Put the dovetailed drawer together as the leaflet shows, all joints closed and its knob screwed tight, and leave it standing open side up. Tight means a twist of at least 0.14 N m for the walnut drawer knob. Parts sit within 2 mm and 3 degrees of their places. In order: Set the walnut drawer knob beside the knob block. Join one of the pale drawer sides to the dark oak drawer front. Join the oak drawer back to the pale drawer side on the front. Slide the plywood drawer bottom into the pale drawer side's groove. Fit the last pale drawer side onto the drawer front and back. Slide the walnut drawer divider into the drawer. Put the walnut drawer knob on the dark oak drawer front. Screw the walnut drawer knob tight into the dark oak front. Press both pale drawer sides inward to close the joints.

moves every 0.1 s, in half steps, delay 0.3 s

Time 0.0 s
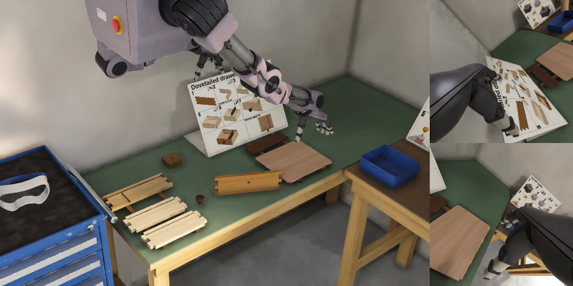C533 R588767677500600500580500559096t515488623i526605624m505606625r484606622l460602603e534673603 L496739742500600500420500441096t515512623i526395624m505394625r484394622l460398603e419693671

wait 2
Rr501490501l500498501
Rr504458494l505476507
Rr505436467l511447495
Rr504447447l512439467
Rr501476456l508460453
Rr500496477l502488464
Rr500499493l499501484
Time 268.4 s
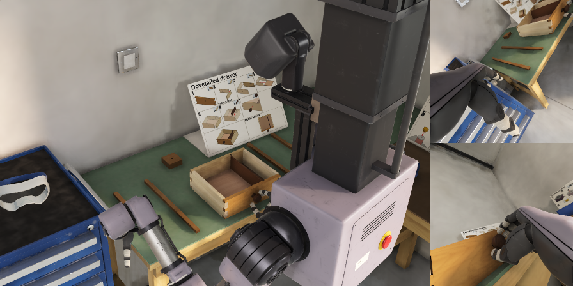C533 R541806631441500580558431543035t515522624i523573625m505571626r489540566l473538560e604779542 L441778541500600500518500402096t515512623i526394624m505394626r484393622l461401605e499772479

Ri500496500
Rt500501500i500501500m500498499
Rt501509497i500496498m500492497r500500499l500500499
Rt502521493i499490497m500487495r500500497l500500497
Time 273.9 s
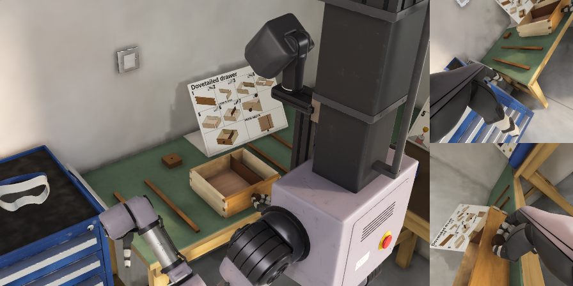C533 R541806632440499580577526558022t515529624i522567625m505565625r488542556l472539551e604780528 L441778541500600500518500402096t515512623i526394624m505394626r484393622l461401605e499772479

R497500500478500527500
hold
R499502501499502501500
hold
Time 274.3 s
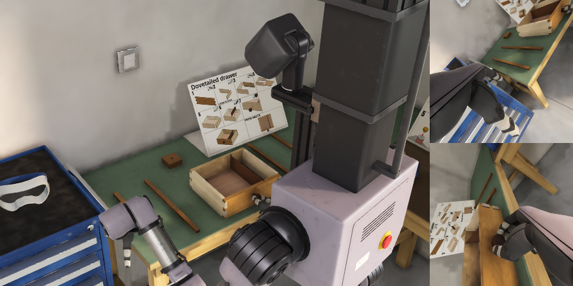C533 R541806632440499580564559549022t515529624i522567625m505565625r488542556l472539551e604780523 L441778541500600500518500402096t515512623i526394624m505394626r484393622l461401605e499772479

hold
hold
R500500500500500500500
hold
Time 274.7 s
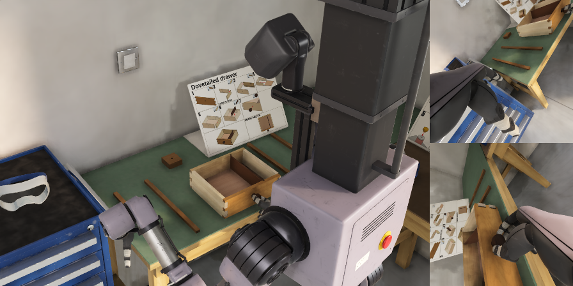C533 R541806632441499581561565546022t515529624i522567625m505565625r488542556l472539551e603780523 L441778541500600500518500402096t515512623i526394624m505394626r484393622l461401605e499772479

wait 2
R500500500501500496500t502522492i499489497m500489496l500501500
R500502500503500494500t501508498i500496499m500496499
R500502500504500493500t500499500i500501500m500501500l500499500
R500502500506500494500l500499500
R499500501506500492500t499500500i500501500m500501500
R499500501512500486500t499500500i500501500m500501500
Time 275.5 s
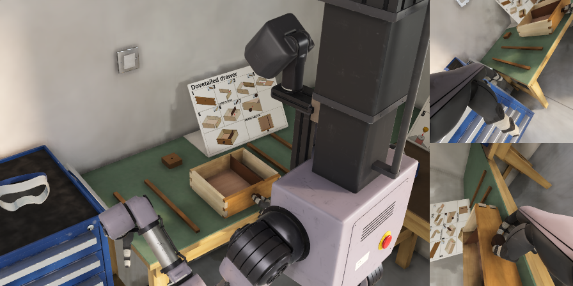C533 R541806632441500581563563546023t516529624i522567625m505565625r488542556l472540551e603780523 L441778541500600500518500402096t515512623i526394624m505394626r484393622l461401605e499772479

R499500501527500462500t499498500i500503500m500503500
R500500503545500440500t500494500i501506500m500507500r500499503l500499502
R500500503556500426500t500493499m500505499r500499505l500499505
R500500500562498420500t500496500i500503501m500503500r500499505l500499506
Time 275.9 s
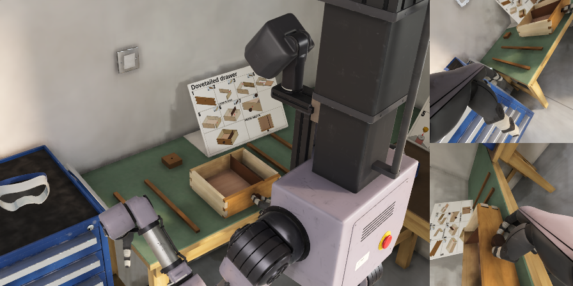C533 R541806632441500581567556549027t516526625i522569625m505567625r488542556l472539551e603780524 L441778541500600500518500402096t515512623i526394624m505394626r484393622l461401605e499772479

R499500499563498419500t500499500i500500501r500499506l500499505
R500500500563498419500i500498500r500499505l500500504
R499500501562498420500r500499504
R499500501559500420500t500502500i500497500m500498500l500500502
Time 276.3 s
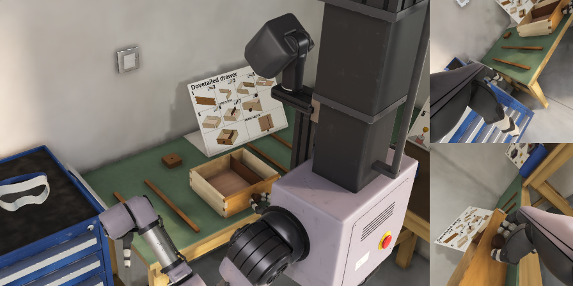C533 R541806632441500581581499559039t515520624i523575625m505572625r488541560l473538555e604780532 L441778541500600500518500402096t515512623i526394624m505394626r484393622l461401605e499772479

R500500500552500430500t500505500i500495500m500495500r500500501
R501500501540500447500m500495500
R501500501523498469500t500504500i499494500m500495500
Rt500504500i500495500m500494500
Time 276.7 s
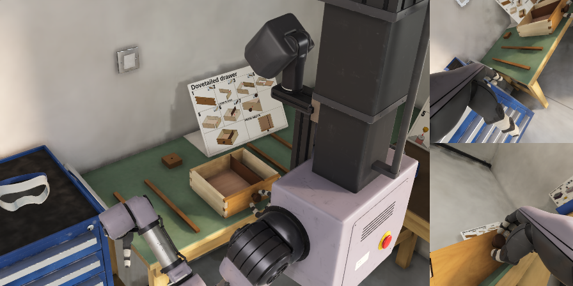C533 R540806632441500581555427541036t515522624i523572625m505572625r489540565l473538559e605779546 L441778541500600500518500402096t515512623i526394624m505394626r484393622l461401605e499772479

R499502499t500504500i500499500m500499500
Rt499500500i500498500m500499500
Rt500511497i499492498m500493497r500500499l500500499
Rt502521493i499485496m500486495r500500497l500500497
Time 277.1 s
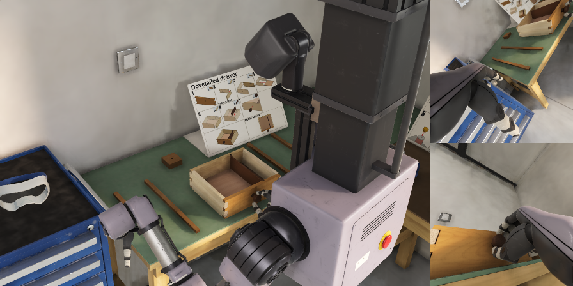C533 R541806632440500580540413530027t515526624i522568626m505567626r489540566l473537560e606778549 L441778542500600500518500402096t515512623i526394624m505394626r484393622l461401605e499772479

Rt503529489i499482494m500483493
Rr500500497
Rt503529489i499482494m500484493r500500497l500500498
Rl500500498
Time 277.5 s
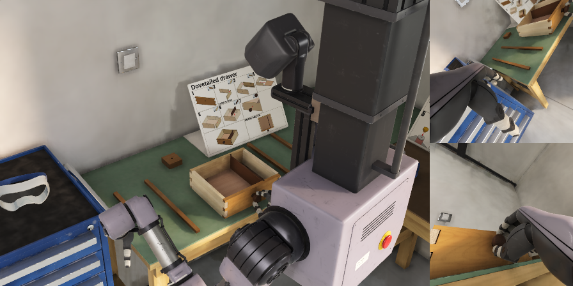C533 R541806632440500580540413530023t515529624i522567626m505566626r489540563l473537557e606778549 L441778541500600500518500402096t515512623i526394624m505394626r484393622l461401605e499772479

Rr500500497l500500498
Rr500501497l500500498
hold
Rr500501497l500501498
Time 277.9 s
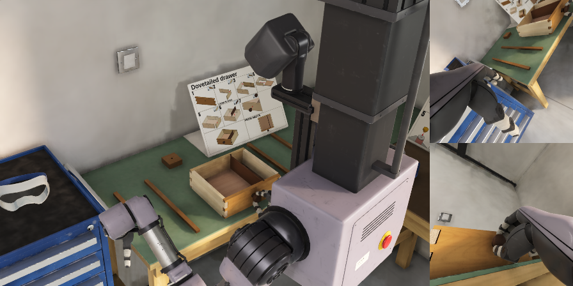C533 R541806632440500580540413530023t515529624i522567626m505566625r489540560l473537555e606778549 L441778541500600500518500402096t515512623i526394624m505394626r484393622l461401605e499772479

hold
hold
Rr500501499l500501498
hold
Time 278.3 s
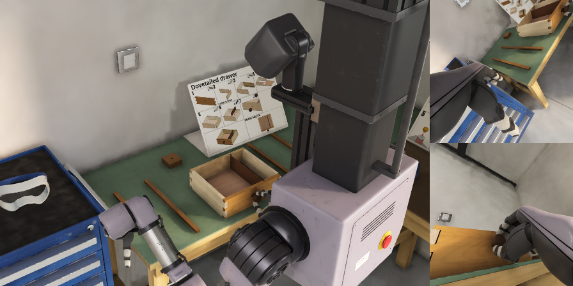C533 R541806632440500580540413530023t515529624i522567626m505566625r488541557l473538553e606778549 L441778541500600500518500402096t515512623i526394624m505394626r484393622l461401605e499772479

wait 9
R499500501497500503500
R497500503494500508500
R497500503483500522500
R497500503473500538500
R499502501465500545500
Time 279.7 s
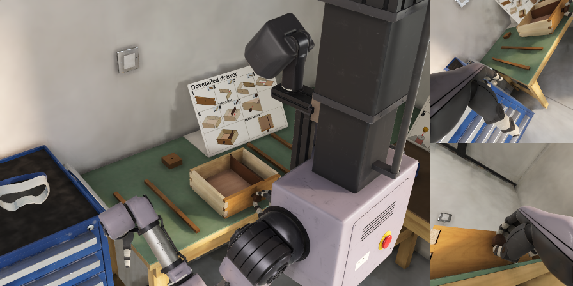C533 R541806632440500580540414530023t515529624i522567626m505566625r488542556l472539551e606778549 L441778541500600500518500402096t515512623i526394624m505394626r484393622l461401605e499772479

R499502501467500543500
R499502501477500528500
R499502501
Rt506529488r500501500l500501500
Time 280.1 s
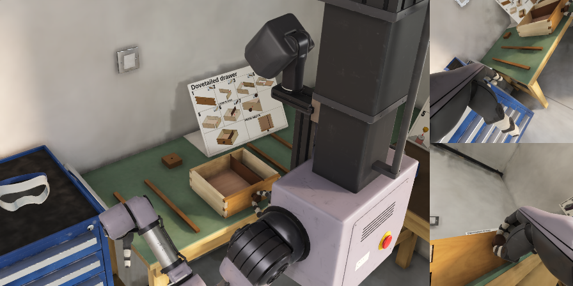C533 R541806632440499580558430543023t514529624i522567625m505566625r488542556l472539551e604779545 L441778541500600500518500402096t515512623i526394624m505394626r484393622l461401605e499772479

R499502501
hold
R499502501496500507500
R499502501486500520500t507529489
R499502501476500529500
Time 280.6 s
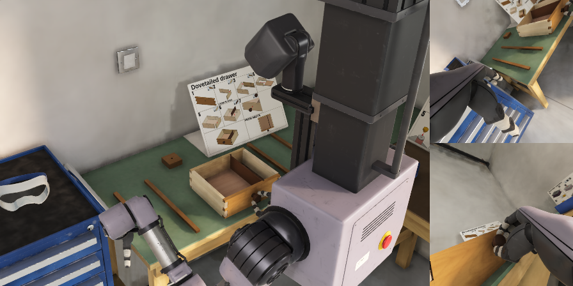C533 R541806632440499580565442549022t513529624i522567625m505566625r488543556l472540551e604779542 L441778541500600500518500402096t515512623i526394624m505394626r484393622l461401605e499772479

R499502501474500531500
R499502501480500525500
hold
hold
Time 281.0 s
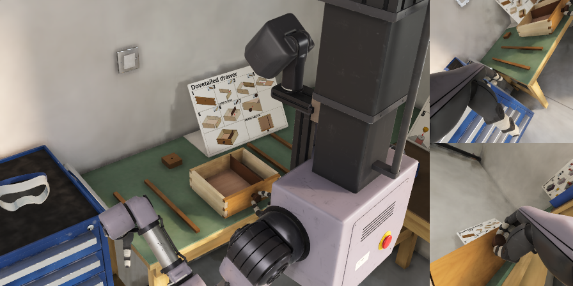C533 R541806632440499580572457554022t514529624i522567625m505566625r488543556l472540551e604780538 L441778541500600500518500402096t515512623i526394624m505394626r484393622l461401605e499772479

hold
R499502501493500510500
R499502501486500517500
R499502501484500518500t509529489
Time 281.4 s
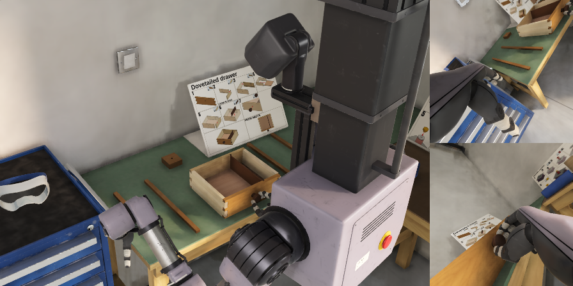C533 R541806632440499580576466556022t513529624i522567625m505566625r488543556l472540551e604780537 L441778541500600500518500402096t515512623i526394624m505394626r484393622l461401605e499772479

R499502501486500517500
R499502501491500511500
hold
hold
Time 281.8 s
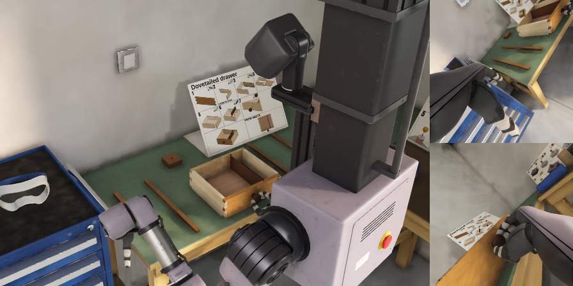C533 R541806632440500580578478558022t513529624i522566625m505566625r488543556l472540551e604780535 L441778541500600500518500402096t515512623i526394624m505394626r484393622l461401605e499772479

R499502501500500500500t507524492i499486496m500488496
R500502500501500499500t503509498i499494499m500495499
R500500500501500496500t500499500i500501500m500501500
R497500500503500494500
R497500500i500501500
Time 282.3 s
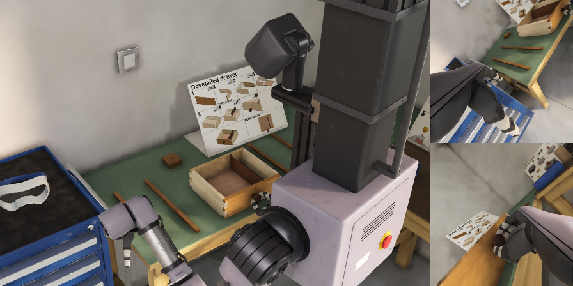C533 R541806632440499580579480558022t513529624i522567625m505566625r488543556l472540551e604780535 L441778541500600500518500402096t515512623i526394624m505394626r484393622l461401605e499772479

Rt500499500m500501500
Rt500498500i500502500m500502500
Rt501493500i501506500m500506500r500499502l500499502
Rt501492500i501508499m500509499r500499505l500499504
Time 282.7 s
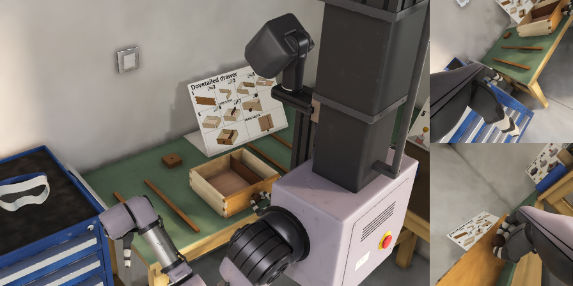C533 R541806632440500580578477558027t513527624i522569626m505568626r488543556l472540551e604780535 L441778541500600500518500402096t515512623i526394624m505394626r484393622l461401605e499772479

Rt501494500i501505499m500506499r500499505l500499504
Ri500501500m500502500r500499505l500499505
Rr500499505l500499504
Rt501500500i500498500r500499504l500499504
Ri500499500m500499500r500499503
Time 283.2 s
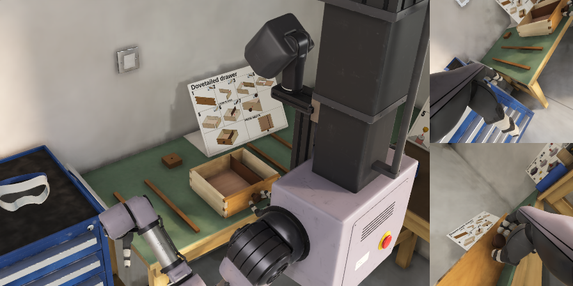C533 R540806632440500580578477558041t514520624i523576625m505575625r488542560l473539554e604780535 L441778541500600500518500402096t515512623i526394624m505394626r484393622l461401605e499772479

Rr500499502
hold
hold
hold
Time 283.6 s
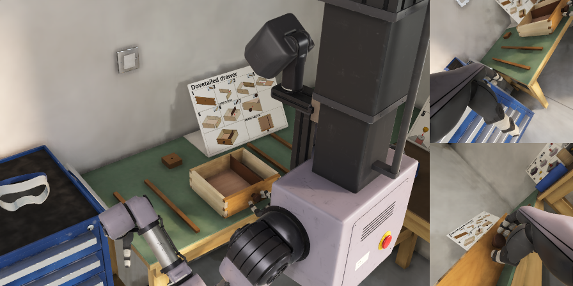C533 R540806632440500580578477558041t515519624i523575625m505574625r489540566l473538559e604780535 L441778541500600500518500402096t515512623i526394624m505394626r484393622l461401605e499772479

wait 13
R506500494
R512500486
R520502475
R523500469
R522500471
R516500479
